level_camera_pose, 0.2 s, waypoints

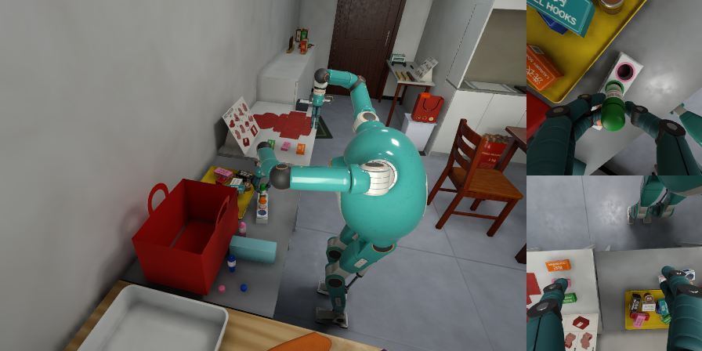R 298 595 1402, 0 100 0, -24 0 -97, 126, tips 0 -75 146, 12 74 147, -12 74 147. L 23 863 1128, 0 100 1, 90 0 45, 22, tips 0 20 145, 12 -19 146, -12 -18 146. Base. Camera 986, 2 57 82, 100 -3 0
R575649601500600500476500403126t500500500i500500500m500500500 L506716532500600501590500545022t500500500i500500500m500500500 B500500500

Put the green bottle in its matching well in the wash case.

R574649601500600500476500403126 L506717532500600501589500545007t500485494i500511496m500512496 B499500500
